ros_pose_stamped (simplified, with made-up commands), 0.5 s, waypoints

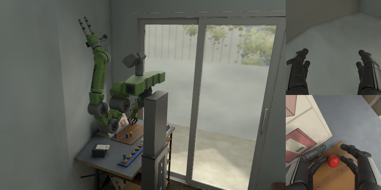R 477 -693 39, 33 -21 -92, -54 -84 0, 37, tips 18 -26 147, 18 26 147, -18 26 147, -18 -26 147. L 263 284 1102, 66 -31 68, 26 -76 -60, 126, tips 18 74 147, 18 -74 147, -18 -74 147, -18 74 147. Base. Camera -709 1454 1099, 42 -86 -28, -90 -44 2
right_pose: {position: {x: 0.4770, y: -0.6931, z: 0.0390}, orientation: {x: 0.941, y: -0.273, z: 0.192, w: 0.056}}
right_gripper: {position: 0.0367}
right_thumb: {thumb_x: 0.0181, thumb_y: -0.0263, thumb_z: 0.1467}
right_index: {index_x: 0.0184, index_y: 0.0264, index_z: 0.1470}
right_middle: {middle_x: -0.0184, middle_y: 0.0262, middle_z: 0.1466}
right_ring: {ring_x: -0.0184, ring_y: -0.0257, ring_z: 0.1468}
left_pose: {position: {x: 0.2632, y: 0.2839, z: 1.1019}, orientation: {x: -0.306, y: 0.258, z: -0.886, w: 0.235}}
left_gripper: {position: 0.1261}
left_thumb: {thumb_x: 0.0184, thumb_y: 0.0740, thumb_z: 0.1466}
left_index: {index_x: 0.0184, index_y: -0.0739, index_z: 0.1466}
left_middle: {middle_x: -0.0184, middle_y: -0.0739, middle_z: 0.1466}
left_ring: {ring_x: -0.0184, ring_y: 0.0740, ring_z: 0.1466}
base: {forward: 0.0000, left: 0.0000, turn_left: 0.000}

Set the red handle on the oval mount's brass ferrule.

right_pose: {position: {x: 0.4771, y: -0.6914, z: 0.0405}, orientation: {x: 0.941, y: -0.274, z: 0.193, w: 0.057}}
right_gripper: {position: 0.0362}
right_thumb: {thumb_x: 0.0190, thumb_y: -0.0261, thumb_z: 0.1468}
right_index: {index_x: 0.0184, index_y: 0.0268, index_z: 0.1471}
right_middle: {middle_x: -0.0184, middle_y: 0.0264, middle_z: 0.1466}
right_ring: {ring_x: -0.0184, ring_y: -0.0263, ring_z: 0.1469}
left_pose: {position: {x: 0.2633, y: 0.2841, z: 1.1018}, orientation: {x: -0.305, y: 0.256, z: -0.887, w: 0.235}}
left_index: {index_x: 0.0184, index_y: -0.0741, index_z: 0.1465}
left_middle: {middle_x: -0.0184, middle_y: -0.0741, middle_z: 0.1465}
left_ring: {ring_x: -0.0184, ring_y: 0.0741, ring_z: 0.1465}
base: {forward: 0.0000, left: -0.0009, turn_left: 0.000}
